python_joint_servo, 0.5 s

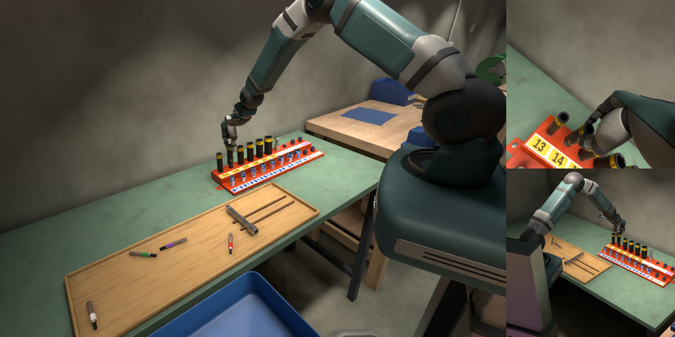R joints 20 51 89 3 6, 687 -206 128, 2 6 -100, 91 -42 0, 9, tips 16 30 124, 16 62 126, 7 45 63. Torso joints 758. Base. Camera 147 557 554, 44 -75 -49, -87 -49 -3
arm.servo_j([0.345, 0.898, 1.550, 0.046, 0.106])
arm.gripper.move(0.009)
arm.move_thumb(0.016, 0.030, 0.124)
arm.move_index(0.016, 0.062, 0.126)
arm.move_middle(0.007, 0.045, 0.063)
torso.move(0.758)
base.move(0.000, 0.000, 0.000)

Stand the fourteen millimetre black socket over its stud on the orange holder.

arm.servo_j([0.340, 0.907, 1.576, -0.027, 0.016])
arm.gripper.move(0.000)
arm.move_thumb(0.016, 0.038, 0.122)
arm.move_index(0.016, 0.053, 0.123)
arm.move_middle(0.007, 0.045, 0.064)
base.move(0.000, 0.000, 0.001)
